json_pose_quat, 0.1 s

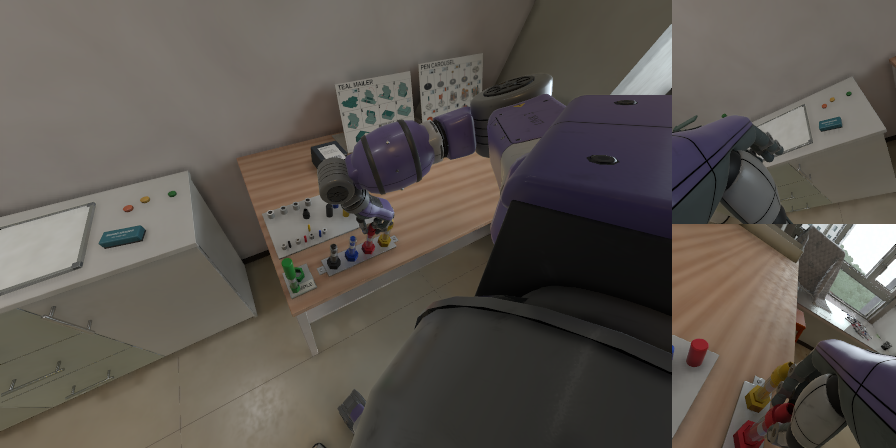R 305 -393 102, 0 0 -100, -53 -85 0, 15, tips 15 29 124, 23 60 125, 6 60 125, -10 43 56. L 446 265 445, 0 0 -100, -100 0 0, 96, tips 15 12 123, 21 -106 124, 4 -106 125, -13 -107 122. Base. Head -45 50. Camera 104 -54 576, 45 -45 -77, -71 -71 0
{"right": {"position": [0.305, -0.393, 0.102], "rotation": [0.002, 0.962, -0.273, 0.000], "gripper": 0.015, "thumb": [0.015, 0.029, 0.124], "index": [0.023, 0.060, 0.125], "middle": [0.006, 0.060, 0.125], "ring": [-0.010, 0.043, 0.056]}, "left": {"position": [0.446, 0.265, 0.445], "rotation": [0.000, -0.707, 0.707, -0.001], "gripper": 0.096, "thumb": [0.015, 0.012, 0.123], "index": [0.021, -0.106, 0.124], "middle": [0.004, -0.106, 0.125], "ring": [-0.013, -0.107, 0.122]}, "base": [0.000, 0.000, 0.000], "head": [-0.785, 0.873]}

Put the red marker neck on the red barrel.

{"right": {"rotation": [0.002, 0.968, -0.252, 0.000], "thumb": [0.015, 0.028, 0.124], "index": [0.023, 0.061, 0.125], "middle": [0.006, 0.061, 0.125]}, "left": {"position": [0.447, 0.265, 0.445]}}
